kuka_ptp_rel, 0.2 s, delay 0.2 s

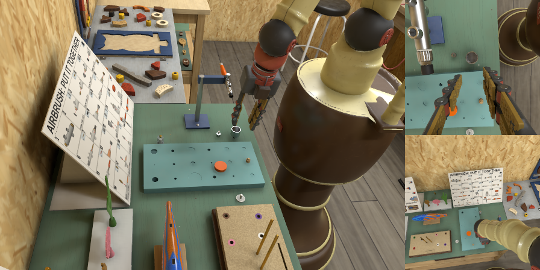R joints -29 0 31 120 -16 29 -46, 389 153 111, 7 -12 -99, -100 1 -7, 40. Torso joints 256. Base. Camera 634 854 713, -13 -72 -68, -99 9 10

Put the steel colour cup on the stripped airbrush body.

PTP_REL {A1 0.01, A2 1.16, A3 1.70, A4 -0.55, A5 -5.06, A6 -1.48, A7 -2.25}
